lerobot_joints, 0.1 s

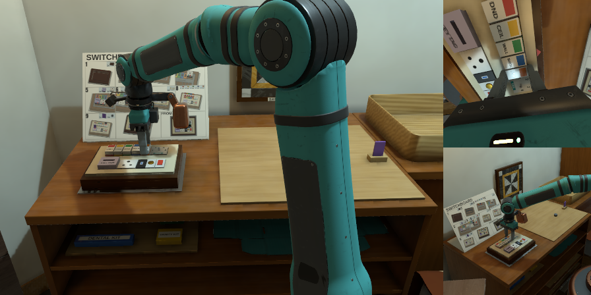R joints -46 8 102 0 70 127, 522 478 847, 0 0 -100, 99 15 0, 42. Camera -379 145 1318, 88 11 -46, 12 -99 -1
{"j1.pos": -45.9, "j2.pos": 8.4, "j3.pos": 101.9, "j4.pos": 0.1, "j5.pos": 69.6, "j6.pos": 127.4, "grip.pos": 38}

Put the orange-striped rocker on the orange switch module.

{"j1.pos": -46.1, "j2.pos": 8.3, "j3.pos": 101.8, "j4.pos": -0.4, "j5.pos": 69.7, "j6.pos": 128.2, "grip.pos": 47}
